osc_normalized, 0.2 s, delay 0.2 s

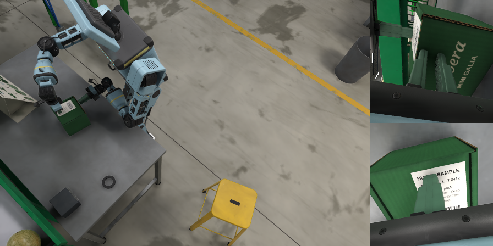R 515 -13 158, 1 -1 -100, 0 -100 1, 0. L 372 -24 125, 99 0 -17, -17 0 -99, 14. Base. Camera 527 1043 1647, -35 -31 -88, -78 62 9

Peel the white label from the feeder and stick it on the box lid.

[-0.027, -0.002, -0.003, 0.000, 0.000, 0.000, 1.00, 0.000, 0.000, 0.000, 0.000, 0.000, 0.000, 0.74, 0.000, 0.000, 0.000]
